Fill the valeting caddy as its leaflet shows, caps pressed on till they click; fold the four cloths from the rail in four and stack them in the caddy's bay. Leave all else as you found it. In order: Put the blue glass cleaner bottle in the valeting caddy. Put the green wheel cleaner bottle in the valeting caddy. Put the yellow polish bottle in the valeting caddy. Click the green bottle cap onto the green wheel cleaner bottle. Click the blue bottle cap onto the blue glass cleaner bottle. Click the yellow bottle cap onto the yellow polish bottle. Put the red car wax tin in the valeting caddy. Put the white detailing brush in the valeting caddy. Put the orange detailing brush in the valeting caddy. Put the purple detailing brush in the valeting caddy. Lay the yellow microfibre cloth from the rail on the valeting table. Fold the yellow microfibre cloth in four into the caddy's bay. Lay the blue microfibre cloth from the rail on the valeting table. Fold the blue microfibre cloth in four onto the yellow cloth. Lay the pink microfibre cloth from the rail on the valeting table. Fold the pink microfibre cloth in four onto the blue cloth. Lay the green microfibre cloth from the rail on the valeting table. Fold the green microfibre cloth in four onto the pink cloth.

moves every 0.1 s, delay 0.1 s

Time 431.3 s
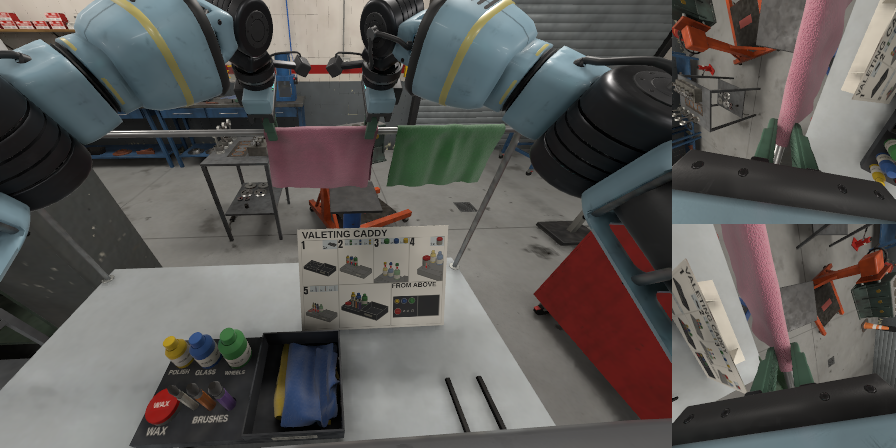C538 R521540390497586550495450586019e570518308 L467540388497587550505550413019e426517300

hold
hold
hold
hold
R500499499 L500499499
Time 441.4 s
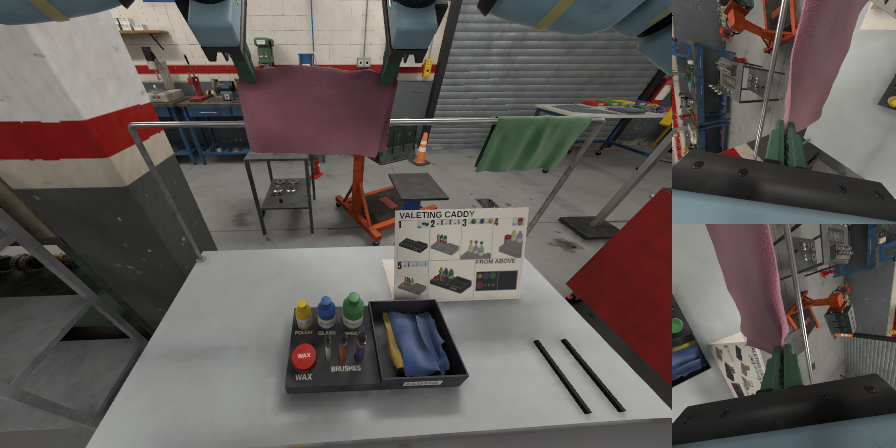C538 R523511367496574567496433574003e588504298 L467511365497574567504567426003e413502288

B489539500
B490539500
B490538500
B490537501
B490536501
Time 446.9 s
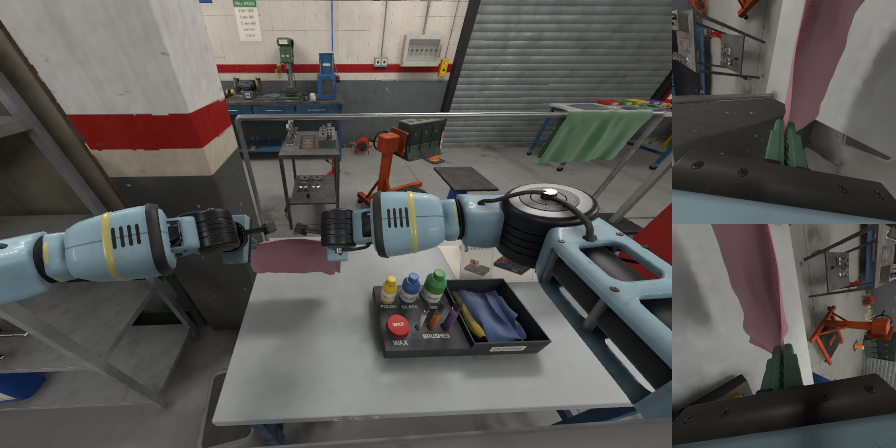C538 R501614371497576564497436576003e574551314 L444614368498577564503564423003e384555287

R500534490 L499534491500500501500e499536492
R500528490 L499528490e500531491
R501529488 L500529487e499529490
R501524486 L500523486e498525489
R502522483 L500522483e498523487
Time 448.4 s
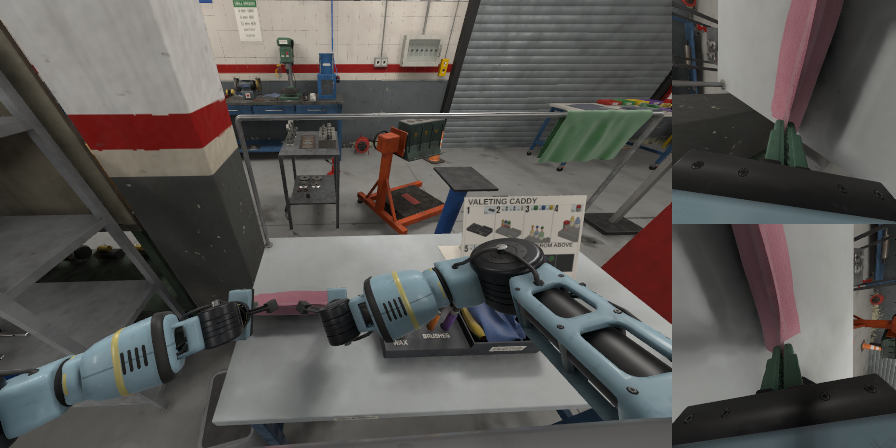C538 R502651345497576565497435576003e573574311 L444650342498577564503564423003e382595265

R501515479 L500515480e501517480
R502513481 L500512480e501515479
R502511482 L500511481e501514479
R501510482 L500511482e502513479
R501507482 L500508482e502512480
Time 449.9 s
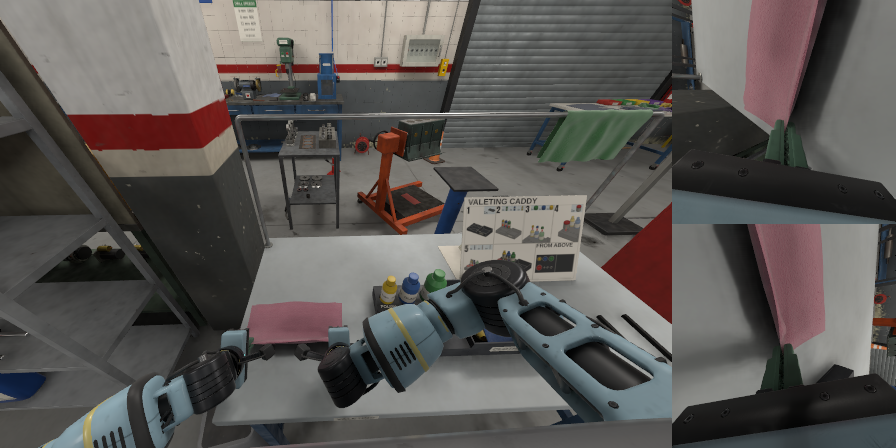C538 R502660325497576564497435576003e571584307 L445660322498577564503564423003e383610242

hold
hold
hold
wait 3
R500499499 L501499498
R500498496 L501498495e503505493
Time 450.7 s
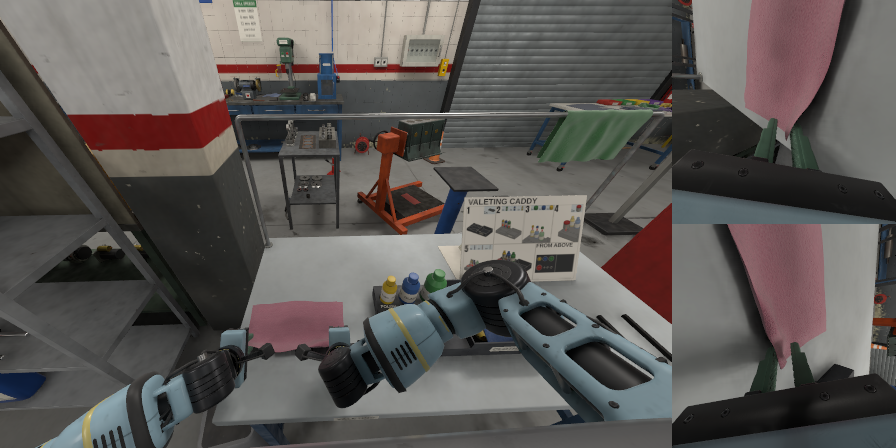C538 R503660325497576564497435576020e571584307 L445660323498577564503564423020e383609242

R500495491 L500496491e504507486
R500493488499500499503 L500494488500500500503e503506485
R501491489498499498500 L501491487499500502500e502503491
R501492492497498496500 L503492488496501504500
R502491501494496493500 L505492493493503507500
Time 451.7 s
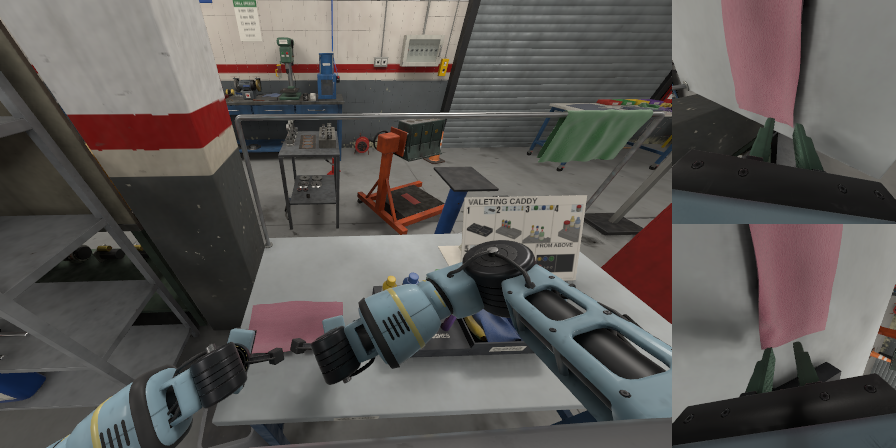C538 R504652324506586551476452584027e570574311 L448653315487586550485548414027e389614246

R502491511490493488500 L506494498488505511500
R503491511489493488500 L507493498488505511500e517499526
R503490511489493488500 L507492497488505511500e517497528
R503490511490492489504 L508492498489506511503e513489533
R503492509491493490500 L509493499490506509500e504472545
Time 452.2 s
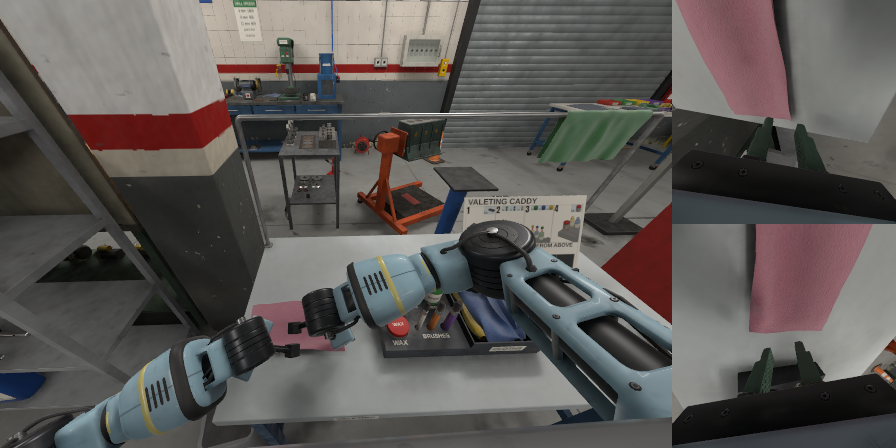C538 R505647329520592535456476587031e565566313 L452649314472590533468524408031e399614260

R502492509493494491500 L508493500491504508500e499460550
R501495508492494492500 L506495500492504508500e503463542
R500496509492492494500 L511496501492508506500e509473531
R497496510493489496500 L520497501492512503503e514481525
R493499509493488499503 L527500502494516501500e517485522
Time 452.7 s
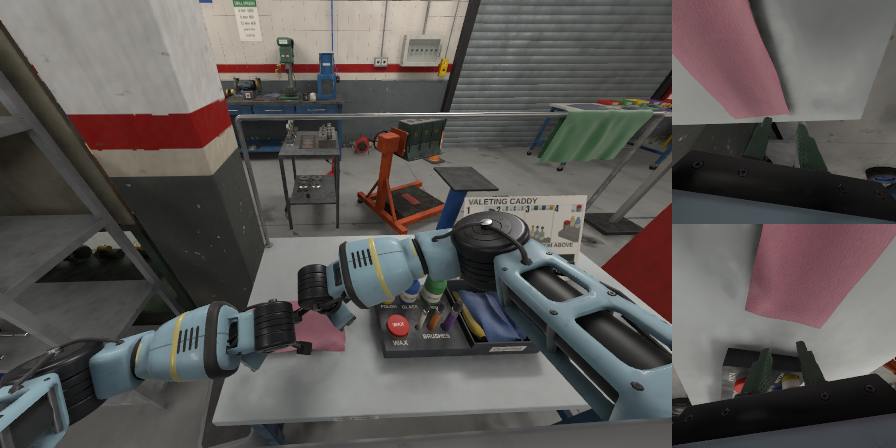C538 R508644334530592524441497581035e562563313 L454646314461589522456503410034e401598281

R490501509493488501500 L532502504496519500500e519486521
R487500509492488502500 L536503505496520500500e523485522
R486500508492490501500 L537504505496520501503e527487522
R485499507492492500500 L537505504496520503500e530493519
R484499506492493500503 L537505504495520504500e533498517
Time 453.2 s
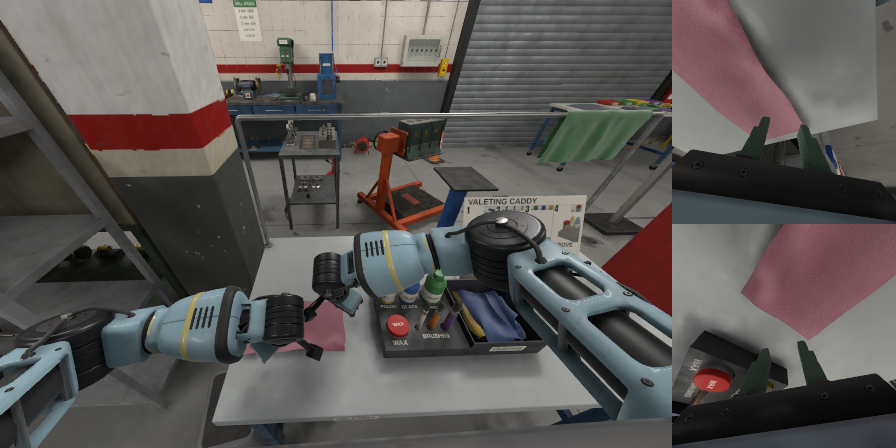C538 R508647340517596521418502557038e567563313 L466646317474593525433501425040e404589289

R484499505492493499500 L536504506495519505500
R484501504492492498500 L536505505495519506500
R484500504493493497500 L536505504495519507500
R485500504493494496503 L537506503494520508504
R485499505492494494500 L537506503494520508500
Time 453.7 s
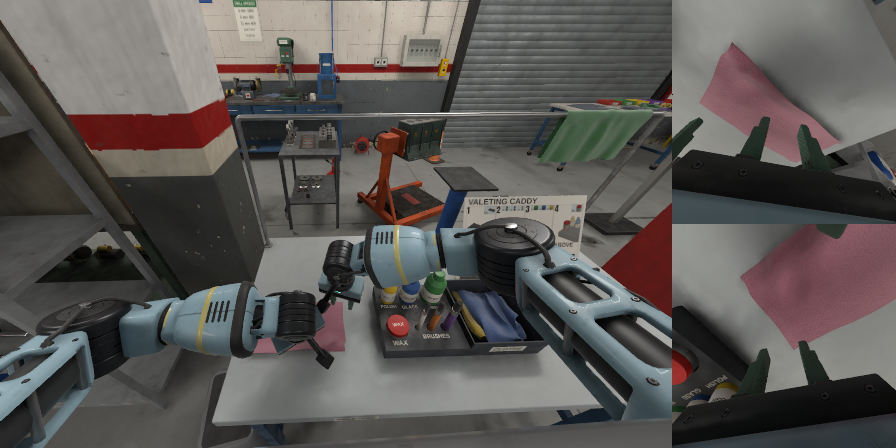C538 R506649346502599512404498529041e571565313 L480648320490596527414505450040e409588292

R484499505491495493500 L537507502494521509505
R483499505491496493500 L538507501495522510500e546495517
R482498504491498492500 L539508499495522511500e549494517
R484498504490501489500 L538508497495521512500
R501499497501507498503 L491499497501494502500
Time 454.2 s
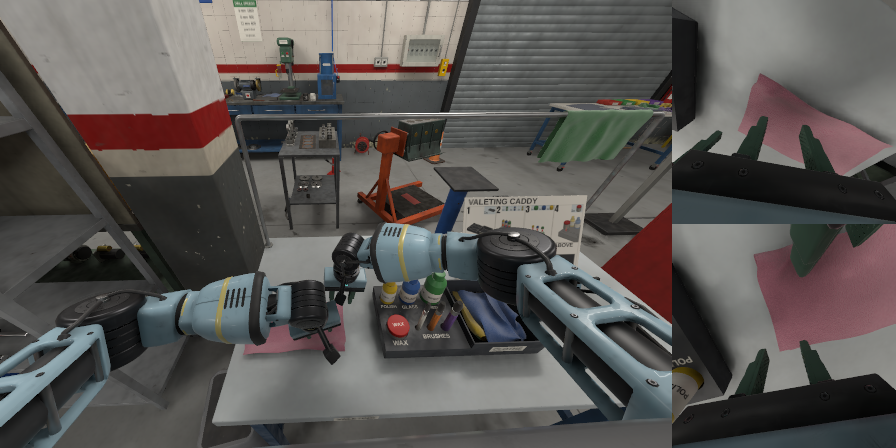C538 R504651350489599503401490494044e573570312 L493649324506597523404512476045e414587295

R499500498501503500500
hold
hold
hold
R502500501 L499500498
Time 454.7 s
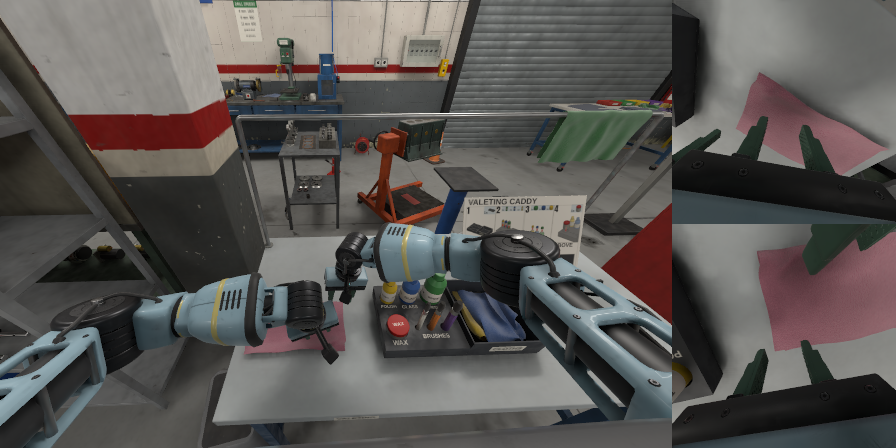C538 R504651350486599503402486489047e574570312 L491648323505597524405512471045e412588294

R501499502 L498499495
R500499505 L497499492
R500499508 L497500489
R500499508499500499500 L499500489
R499499506499500499505 L502500490500502500504
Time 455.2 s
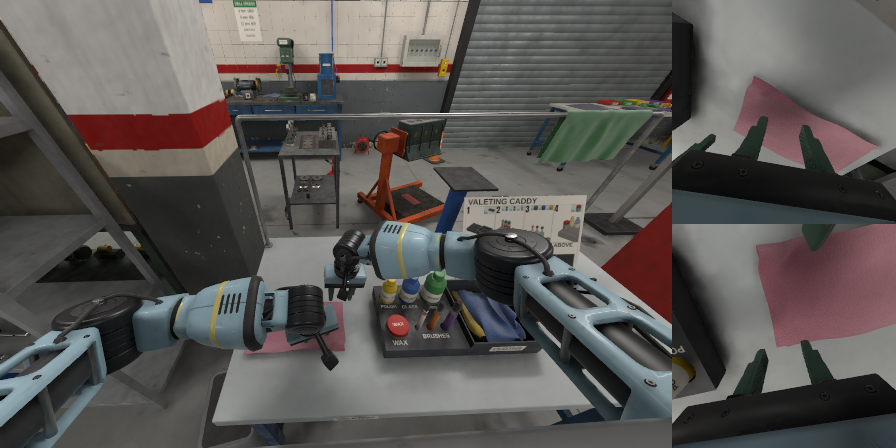C538 R504651353488599503401488491047e571570312 L490648320503597524405510472045e412588294

R499500504497501496500 L508501494500506503500
R499501502495503493500 L513503498499510506500e518495509
R498501500493504492500 L517503501499512507503e523493511
R498502499493503492504 L518504502499512506504
R498504498495503493500 L517506502499511506500
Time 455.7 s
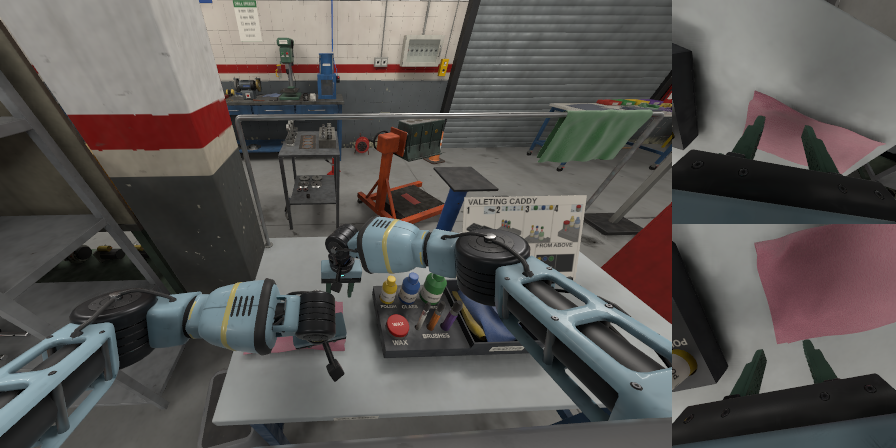C538 R503651355497600495400497495052e562570312 L494649318499597524401503484052e418587296

R498506498496502495500 L515508503499508505500
R498508498498501499500 L513511505499505504500
R498511497500500502500 L510515506499502503500
R499512497501500502500 L508515507499500502500
R499513498501500502500 L507515506499500502500
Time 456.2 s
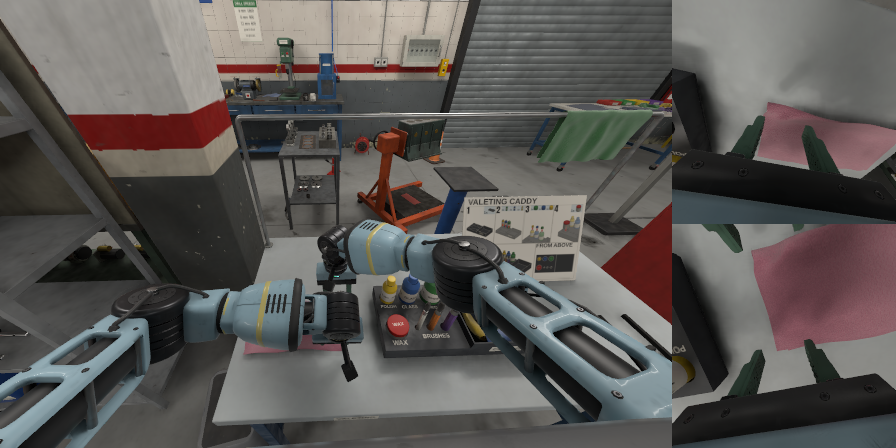C538 R502655353502599489400502498056e555573311 L502654320494597522400494497053e429588298

R499513499 L504514503
R499513499 L502514501
R499511499 L500512500
R500509500 L500510500
R500508500 L500508500
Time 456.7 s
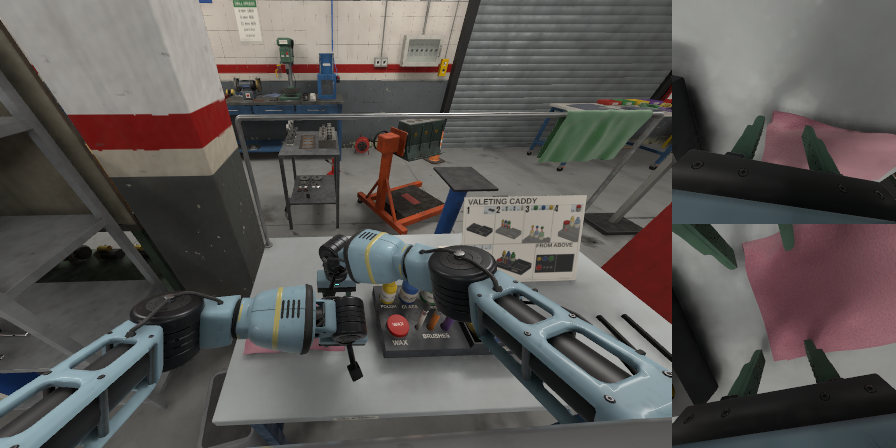C538 R502661352500599490400500498056e554577309 L504662322492597521400492497053e434591297

R500507500 L500506500
R500506500 L500505500
hold
L500506500
hold
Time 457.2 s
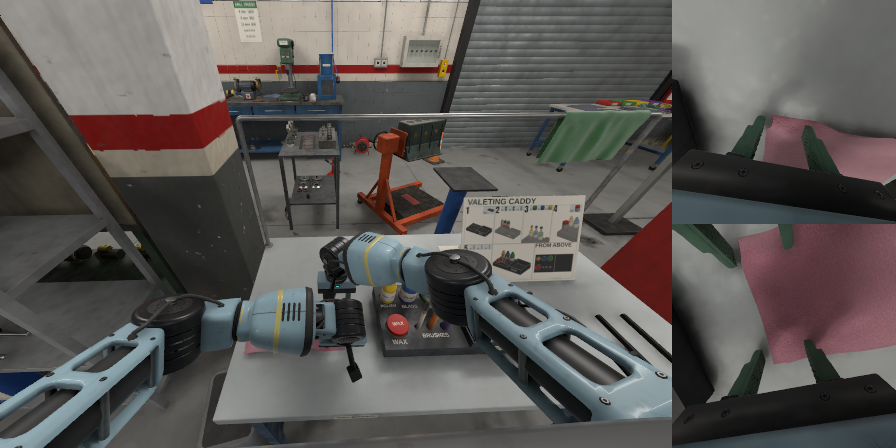C538 R502663353500600490400499498056e552579309 L504663323493597522400493497052e434592297

hold
R500506499500499502500 L500505499499499499500
R499506499501498504500 L499505499498499497500
R500505499500498503500
R500505499 L500504499
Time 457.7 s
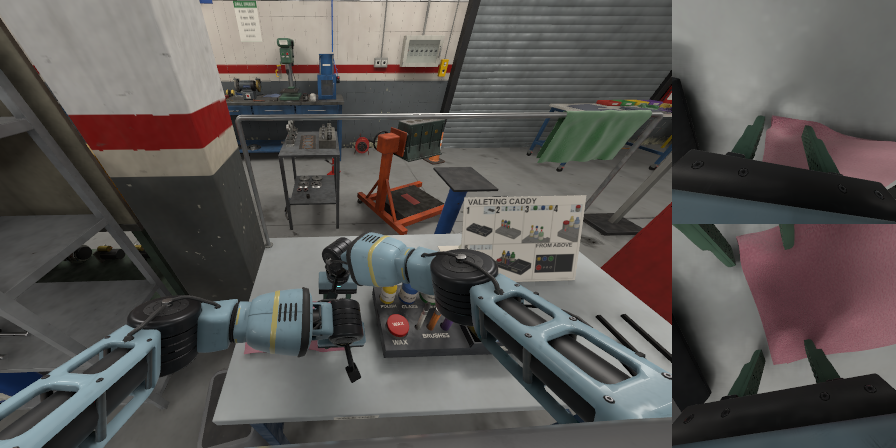C538 R501663353495600491400495497056e556579309 L504664322496598521400497496052e432593296

hold
hold
R498505499500500501494 L498504499500500501494e501498502
R496505499 L497504498
R495505498499499502494 L495504499499500502500
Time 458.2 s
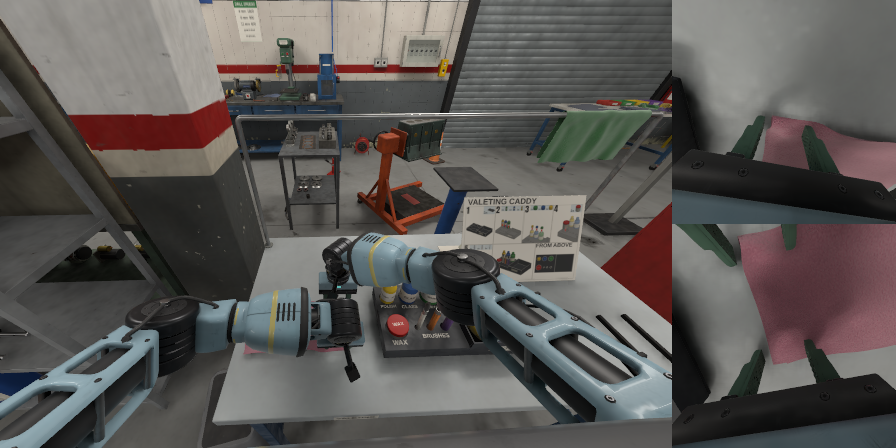C538 R502663353496600491400495497051e556579309 L504664322496598521400497496051e432592296

R493505498 L493504499499500502494
R493505498499500502494 L492504499
R491505498 L492504499499499503494
R492505498500499503494 L492504500
R491505498 L492504500499500503494
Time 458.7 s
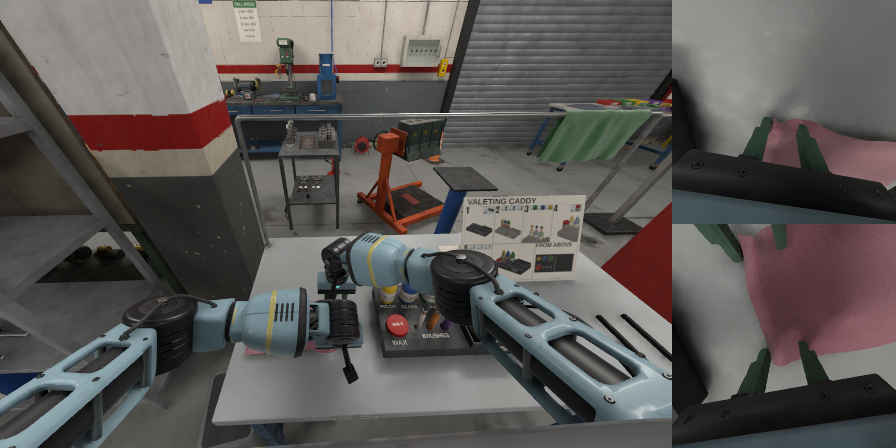C538 R500663353495599491400494497040e554579309 L503664321495598521400496495036e431592297

R492504498499500503494 L490504500
R490504498 L490504500500500503494
R491504498499499502494 L490504500
R490504498 L491503501499500502494
R493504498500500502494 L491503501
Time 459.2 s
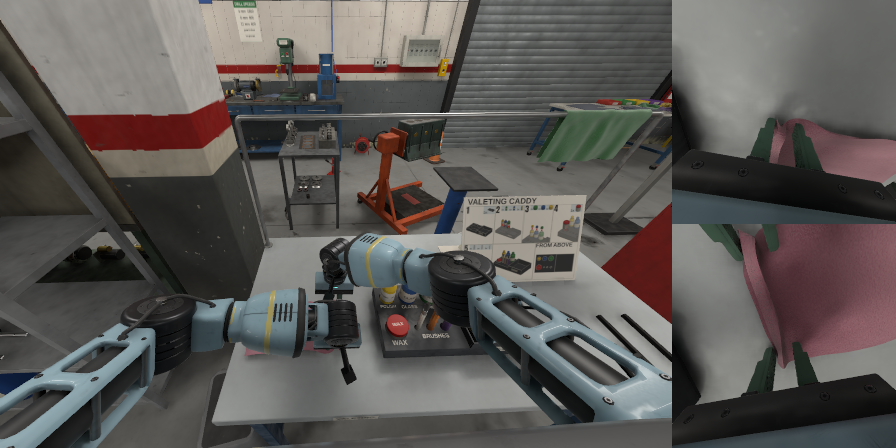C538 R498663353493599491400492496025e553579309 L501664321494598521400494496025e430592297

R493504498 L492503501500499501494
R496504500500500500494 L493503500
R495504500 L495503499500500501495
R497504499499500500496
R499504499 L498503499499500501497
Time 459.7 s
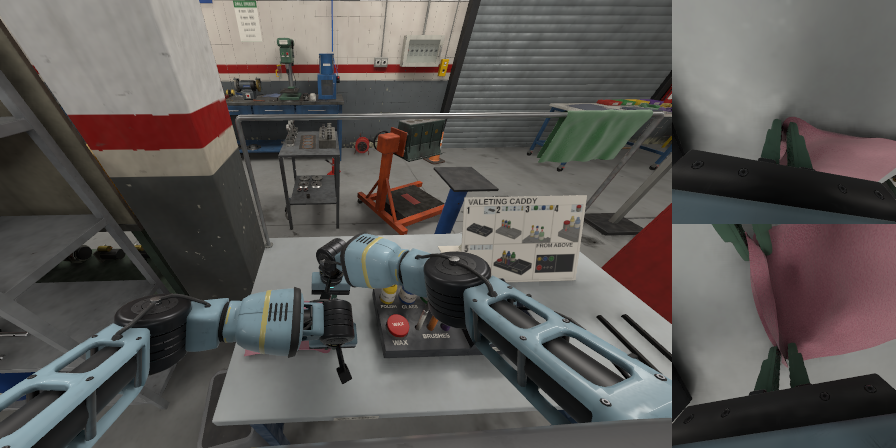C538 R495663352492599491400491496013e552579308 L498664321493598521400493495009e428591296

R500504499500500500497
R501504500500500500500 L499503499499500500497
R500504500500500500497
hold
hold
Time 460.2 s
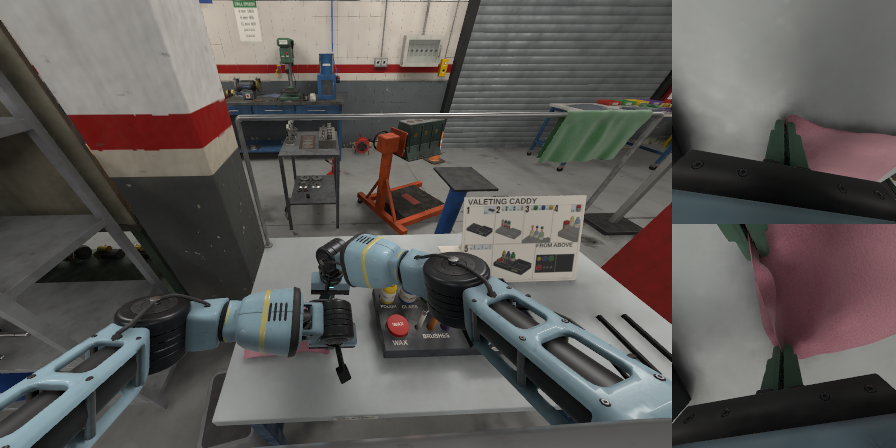C538 R495663352491599491400491496003e551579308 L498663321492598521400493496003e428591296

hold
L499503499499500500504
R501504499499500500504
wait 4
R500503500500500499500 L499502499
R500502500500500498500 L498501499500500499500
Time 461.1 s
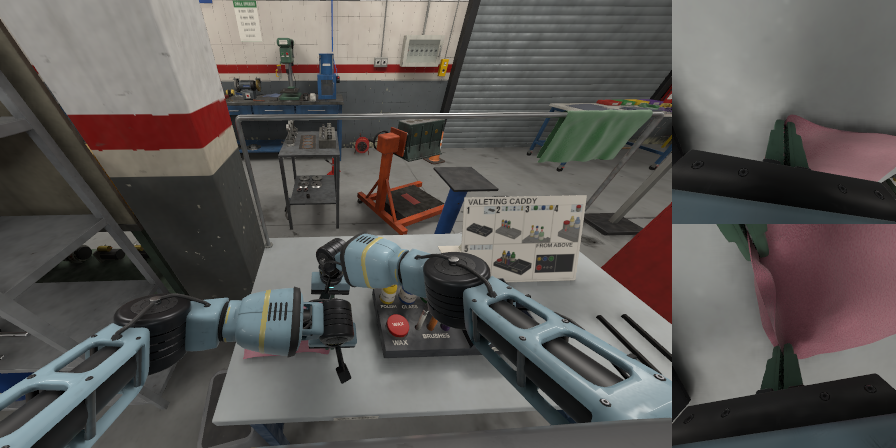C538 R495663352491599491401491496003e552579308 L498663321492598520400493496003e428591296

R500499500500500497500 L498498499500500498500
R500496500500500496500 L498495500500500497500
R499494500500500496500 L499492500500500496500
R498493500500500496500 L498491500500500496500
R498493499500500496500 L497492500500500497500
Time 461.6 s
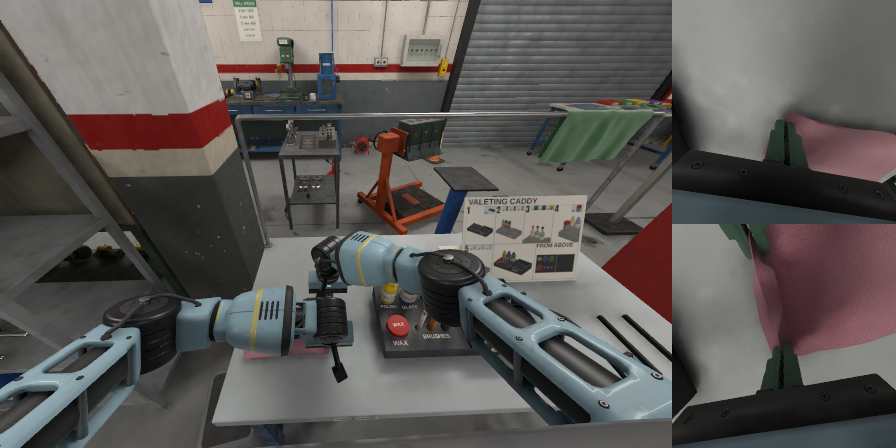C538 R494661352497600491400496496003e549578308 L497661321497598521400498496003e425591296

R497493499 L497493499500500498500
R497493499 L497493499
R497492500 L496492500
R496492500 L496492500
R495493499 L495493500
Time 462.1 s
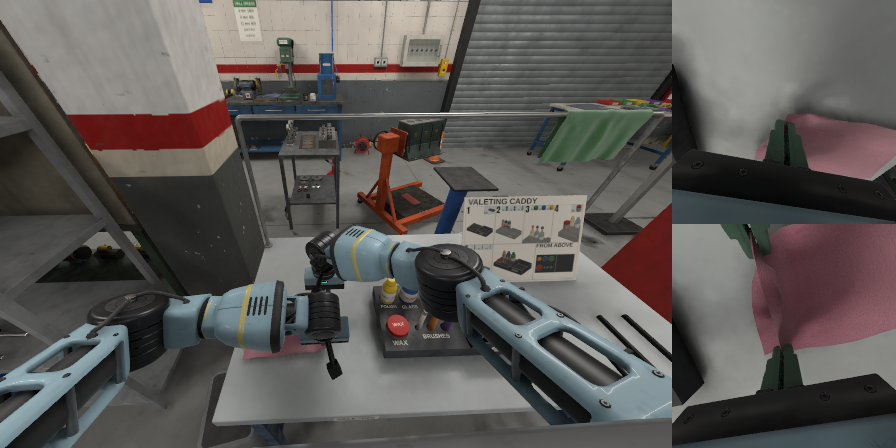C538 R493656352500600491400499496003e547575309 L495656321499598521400500495003e421589296

R496495499 L496495499
R498497500 L498497499
R499499500 L500499500
L500500500e500496502
hold
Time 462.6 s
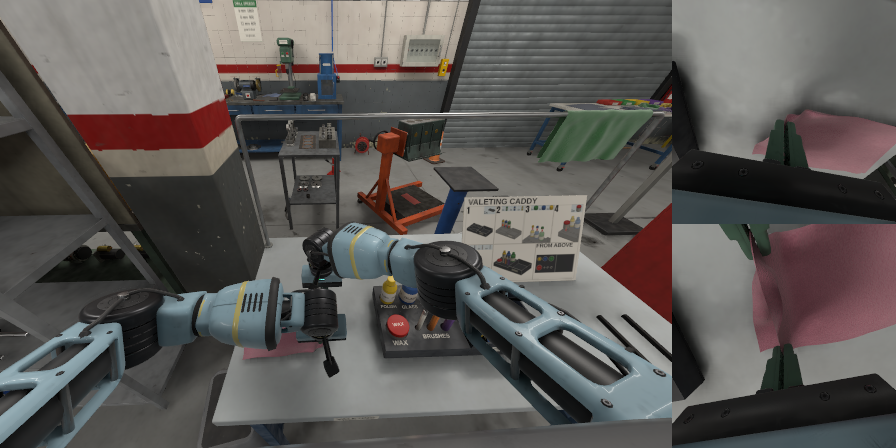C538 R491654352500600491400499496003e546574309 L494654321499598521400500495003e419588296

hold
hold
hold
R500502499 L500501500502500500500
R500503499501500500500 L501502500504500500500
R500506498503500500500 L501503500508500500500
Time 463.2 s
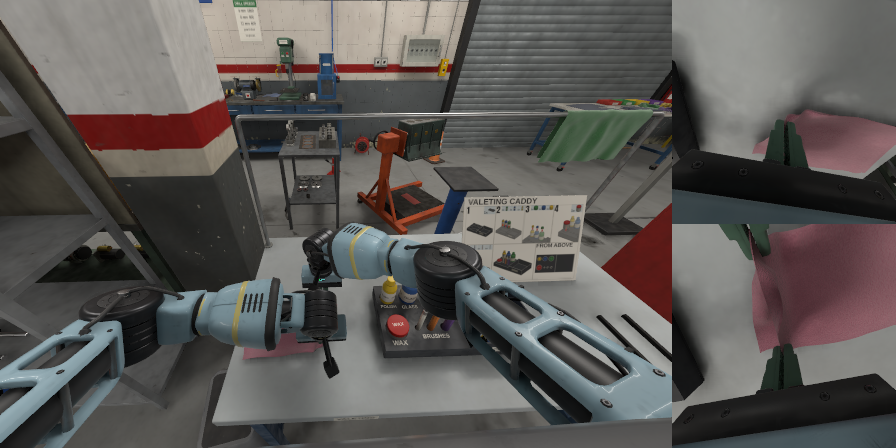C538 R491655352500600491400499496003e546574309 L494654321499597523400500495003e419587297

R501508497503500500500 L501504500512500500500
R501510497503500500500 L501505499513500501500
R500509498504500500500 L501505499513500501500
R500508498 L501504500510500500500
R501508499502500500500 L501502499505500500500
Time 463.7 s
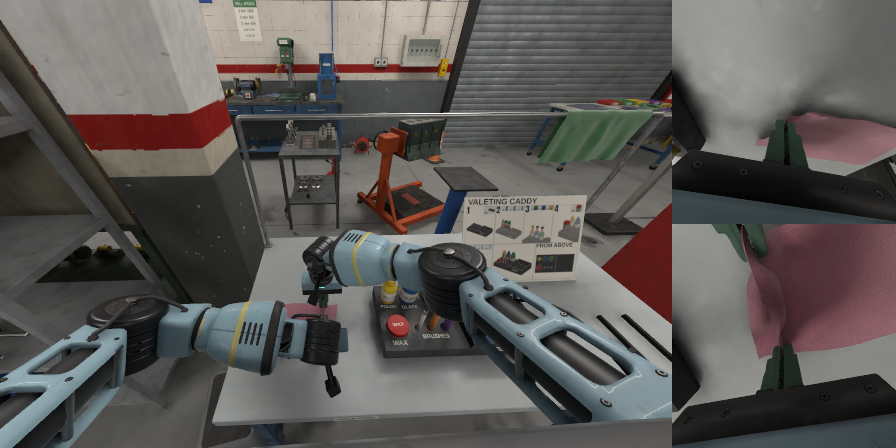C538 R491658350500600497400499496003e549575309 L494657321498591542400500496003e419590295

R501509500 L500501499502500500500
R501508500501500500500
R500507501
R500507501502500500500
R500506501
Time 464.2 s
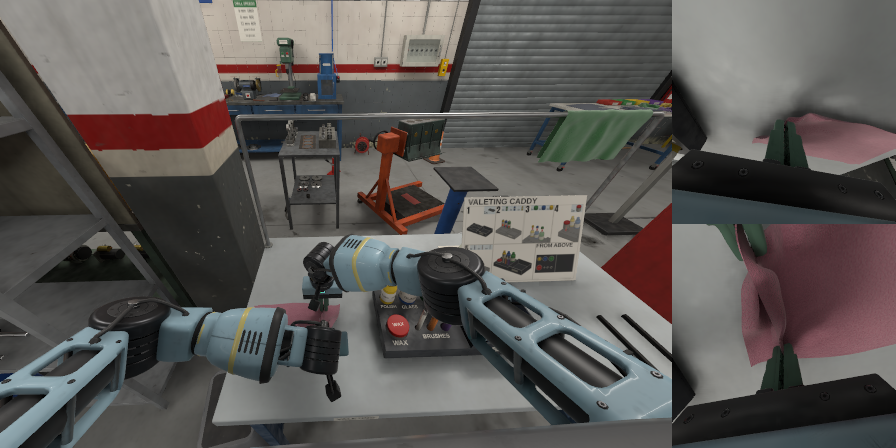C538 R491662350499600498400499496003e549577308 L495657321499589545400501495003e420591295

R501504501501500500510
R503503501
R505503501500500499513
R507503501
R508503500500500500512
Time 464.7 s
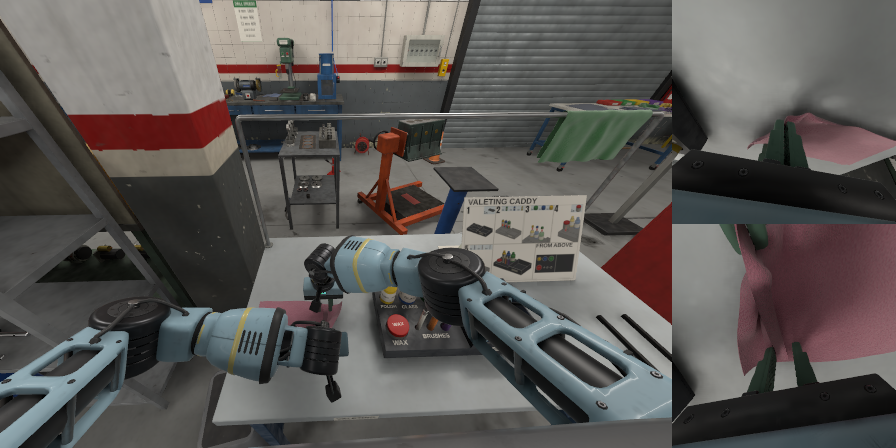C538 R492663350500600500400500496024e549578308 L495657321499589545400501496003e420591295

R509503500
R509503500500500500513
R508503500
R508503501500500500508
R508504501500500501500
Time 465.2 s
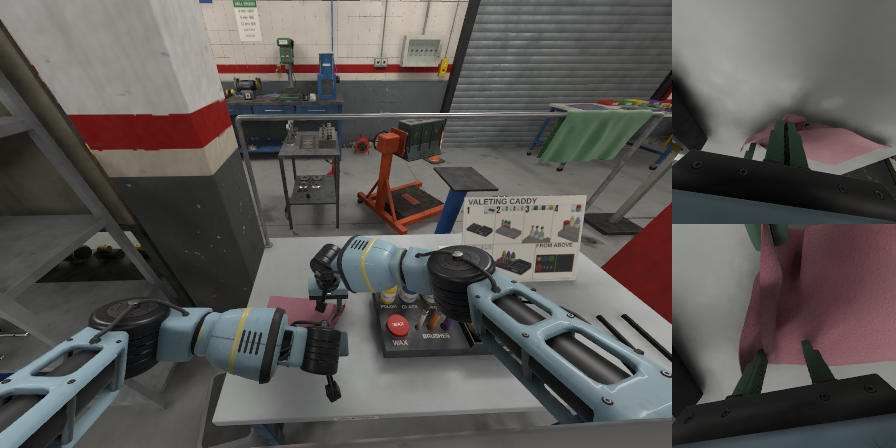C538 R496663350499600500400499496055e554577309 L495657321499589545400501496003e420591295

R507505501500500502500
R505505500500500503500
R503506500499500503500
R503506501499500502500
hold
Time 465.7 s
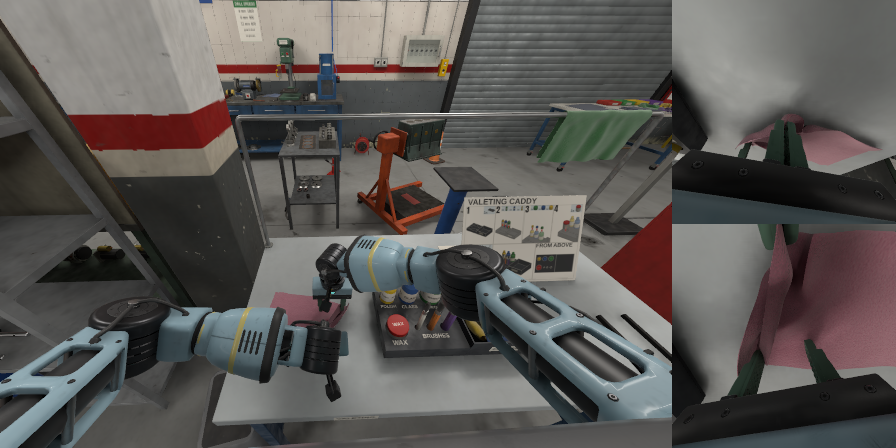C538 R497663351496600500400496496056e557577310 L495657321499589545400501496003e420591295

hold
R503505500
R503503500
R503499501 L500499500
R502494501500499500500
R501490500500499499500
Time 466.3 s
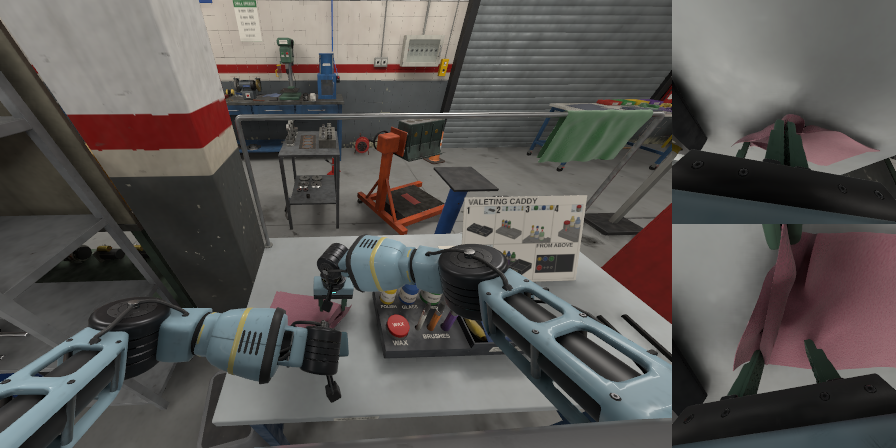C538 R498662350496600499400496496056e558577310 L495657321499589545400501496003e420591294

R499488500500500499500
R500489500
R502489500500500499500
R506492500
R509495499499500499503
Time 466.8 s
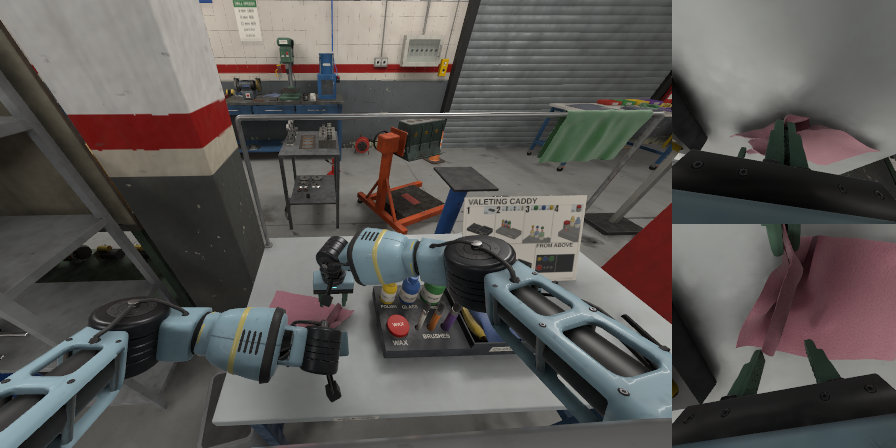C538 R499656350498600500400498496056e560573311 L495657321499589545400501495003e420591295

R512497499498500499500
R514498500498500499500
R515499500498500499500
R515499500
R511499500499500499500
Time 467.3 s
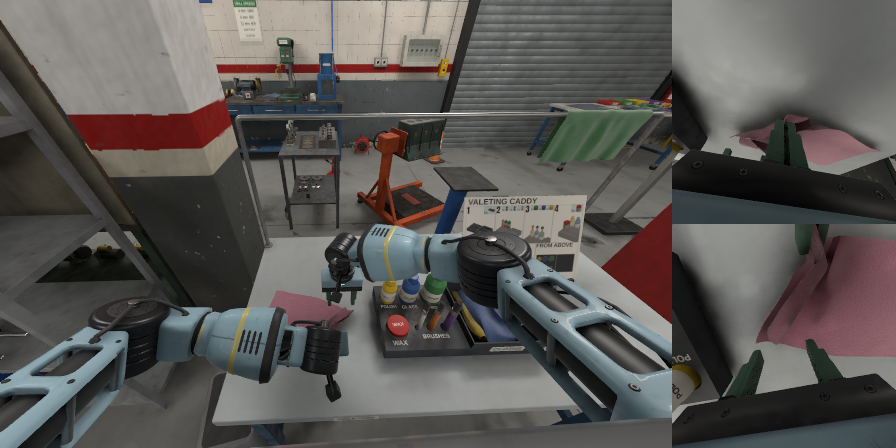C538 R506654350499600497400499496059e565571312 L495657321499589545400501495003e420591295

R507500500
hold
hold
hold
R500500499499502500500
R501500498499505500500
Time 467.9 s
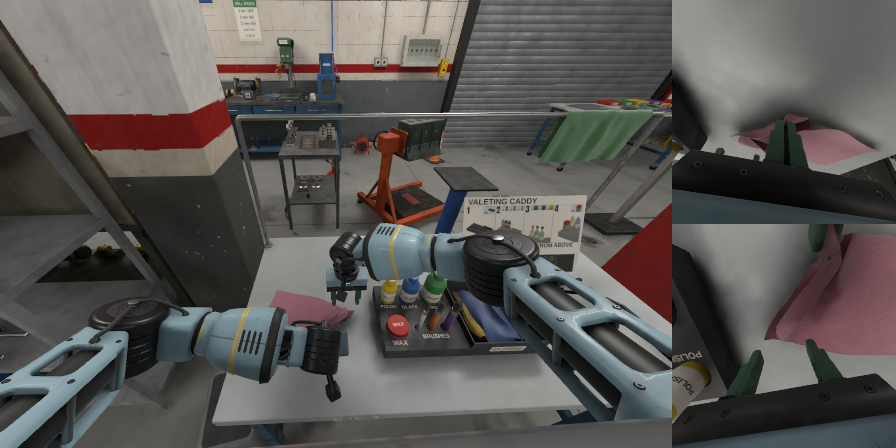C538 R508654350500600496400500496059e568571312 L495657321499589545400501495003e420591295

R501500496498510501500
R501501495498513501500
R500501495497515501500
R500500495497515501497
R500500495497515500500
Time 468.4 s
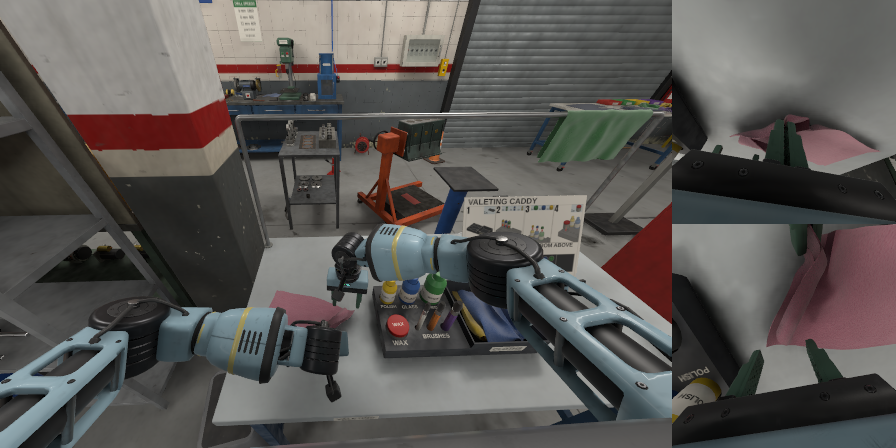C538 R509654348498600493401499515059e569571312 L495657321499589545400501495003e420591295

R500500494498515500500
R501500494498516501500
R501500495497515501500
R500502496497513501500
R500503497498511500500
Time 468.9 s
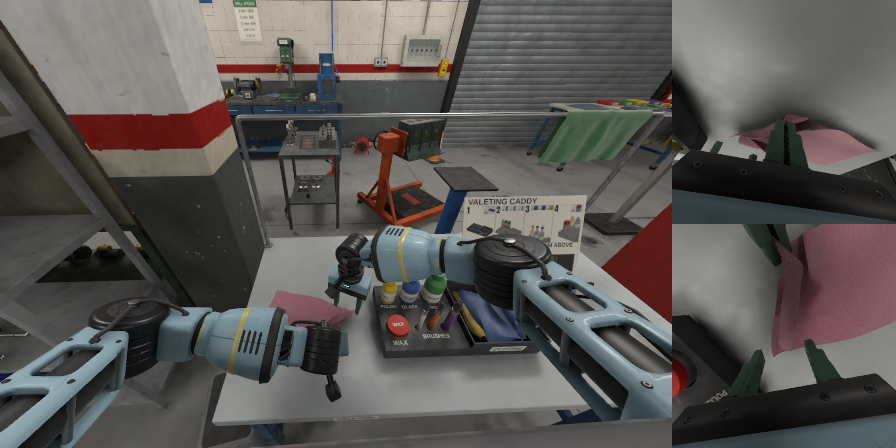C538 R509654346494599489409499542056e572572311 L495657321499589545400501495003e420591295

R501506498499506500500
R501508499500502501500
R501510499
R501509500
R500509500
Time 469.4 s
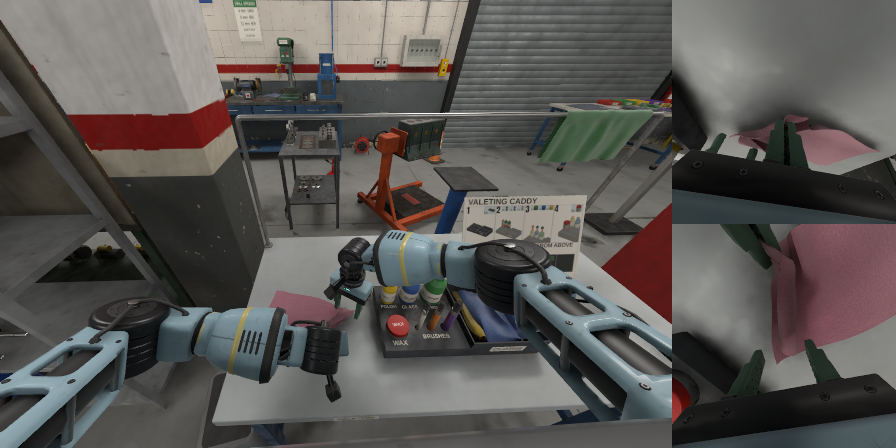C538 R509658345492599488414499551056e573574310 L495657321499589545400501495003e420591295

R500509500
R500510499501500501500
R500509499
R501507500
R500504500
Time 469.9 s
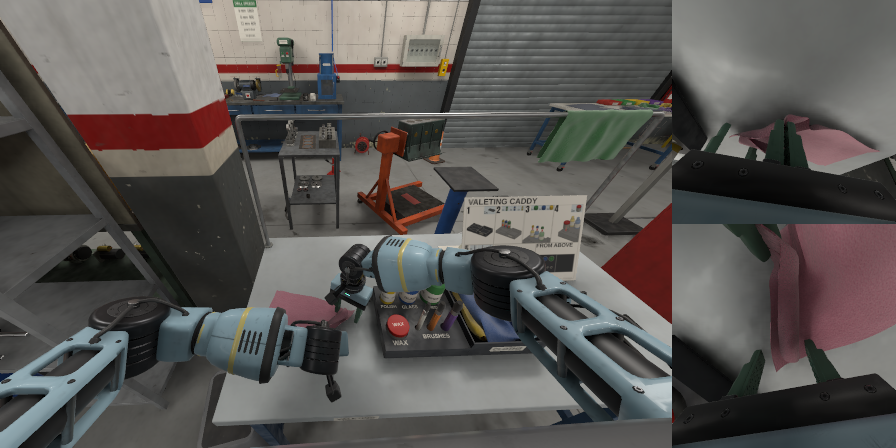C538 R509663344491599489414498551056e572577310 L495657321499589545400501495003e420591295

hold
hold
R501503500
hold
R501503500499500500494
R499503500
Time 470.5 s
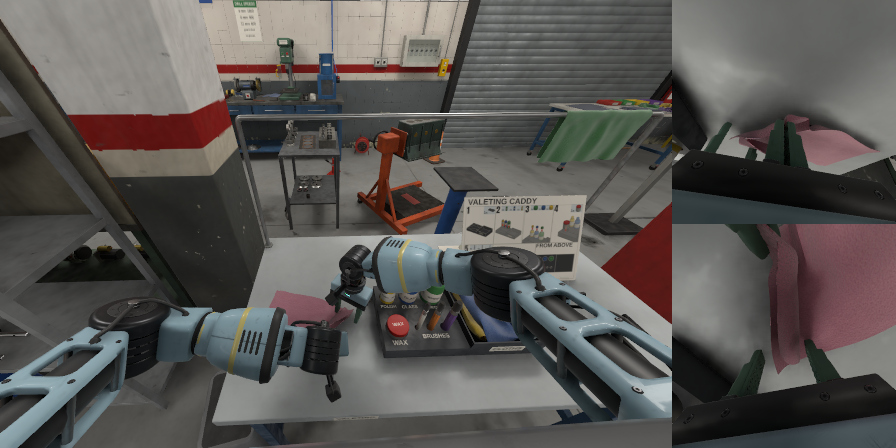C538 R509663345490599490414497551056e572577310 L495657321499589545400501495003e420591295

R498503501500500500494
R497503502500500499494
R496503502500500499494
R496503502500500499494
R496503502499500500494
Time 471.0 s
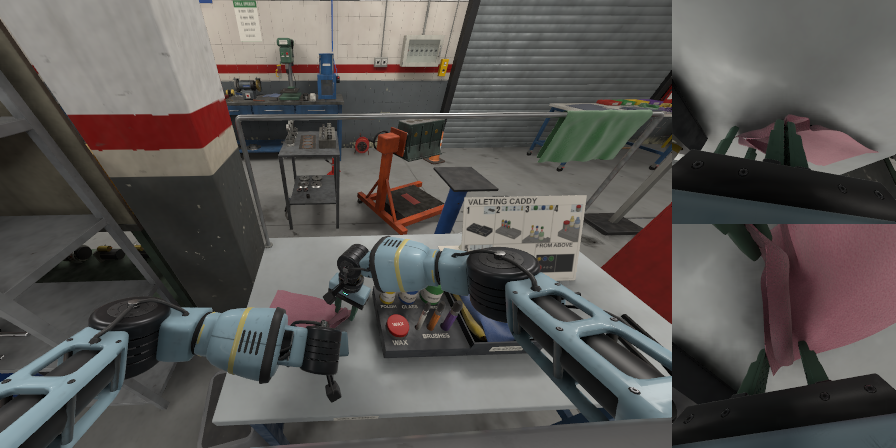C538 R508663346490599490414496551038e571578310 L495657321499589545400501495003e420591295

R497503502499500500494
R497503501500500500494
R496503501500500499494
R496503502499500499494
R495503502499500500494
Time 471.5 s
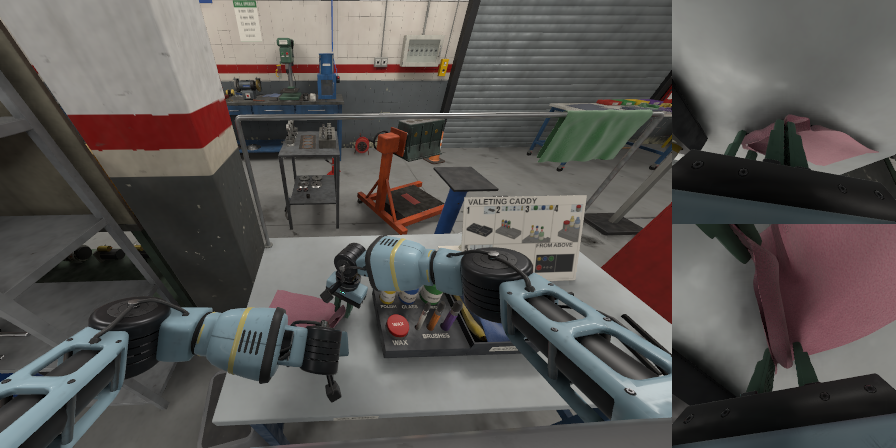C538 R506663347490599490414497551022e568578310 L495657321499589545400501495003e420591295

R496503502500500500494
R497503501500499500494
R498503500500499500494
R499503500
R499503500499500499497
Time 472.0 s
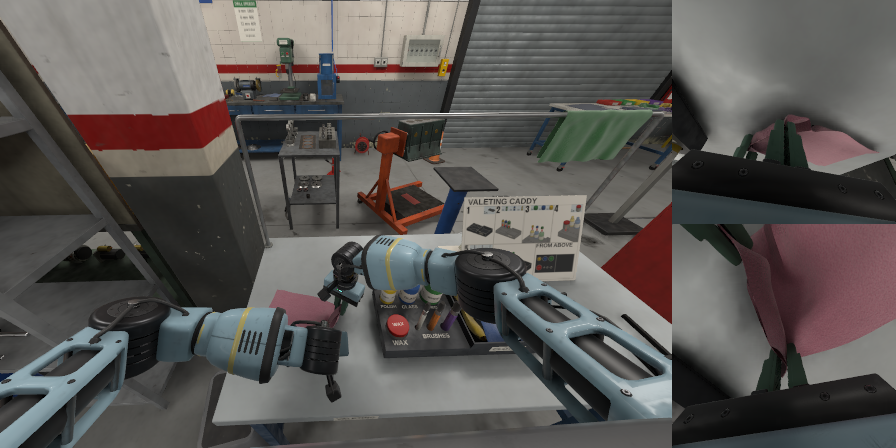C538 R504663348490599490414496551010e566578310 L495657321499589545400501495003e420591295

hold
R500503499500500500497
hold
hold
hold
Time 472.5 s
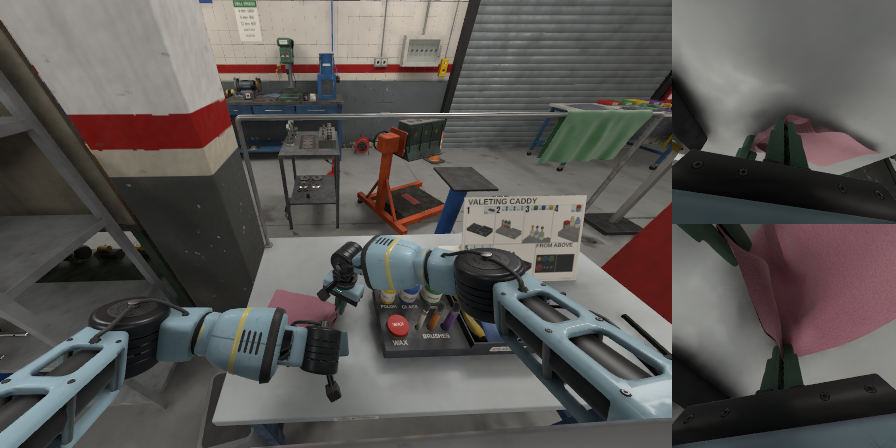C538 R504663348490599490414496551003e565578310 L495657321499589545400501495003e420591295

R500501499
R499500500499498499504 L500498500
R497496501499496499500 L500496500499500500500
R494492501499495500500 L500494501498500500500
R493489502500493500500 L500493500497500500500
R493488502500492499500 L500492500497500500500
R493487503499491499500 L500492500497500500500
